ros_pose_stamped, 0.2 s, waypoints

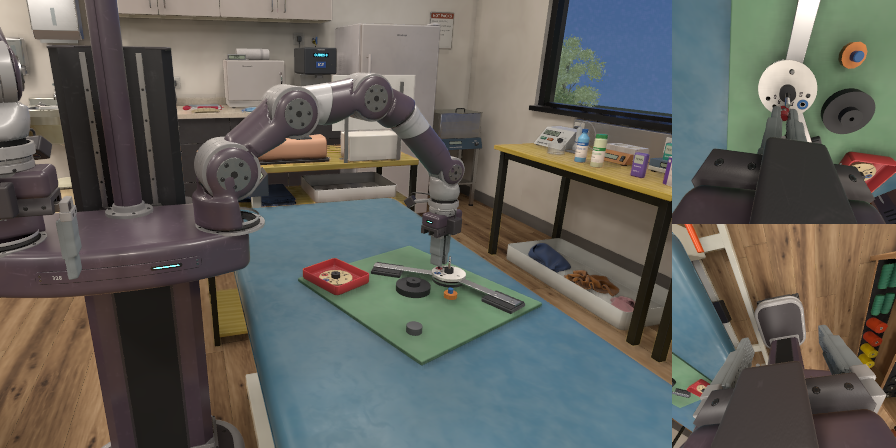R 341 -75 277, 0 0 -100, 0 -100 0, 94. L -4 689 56, 0 1 -100, 40 -92 -1, 11. Base. Camera 943 119 518, -90 29 -33, 30 95 1
right_pose: {position: {x: 0.3407, y: -0.0746, z: 0.2768}, orientation: {x: 1.000, y: 0.000, z: 0.000, w: 0.001}}
right_gripper: {position: 0.0940}
left_pose: {position: {x: -0.0044, y: 0.6888, z: 0.0564}, orientation: {x: -0.979, y: -0.205, z: -0.002, w: 0.003}}
left_gripper: {position: 0.0108}
base: {forward: 0.0000, left: 0.0000, turn_left: 0.000}

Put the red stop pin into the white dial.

right_pose: {position: {x: 0.3407, y: -0.0746, z: 0.2767}, orientation: {x: 1.000, y: 0.000, z: 0.000, w: 0.000}}
left_pose: {position: {x: -0.0048, y: 0.6886, z: 0.0503}, orientation: {x: -0.979, y: -0.205, z: -0.002, w: 0.003}}
left_gripper: {position: 0.0078}
base: {forward: 0.0001, left: 0.0000, turn_left: 0.000}
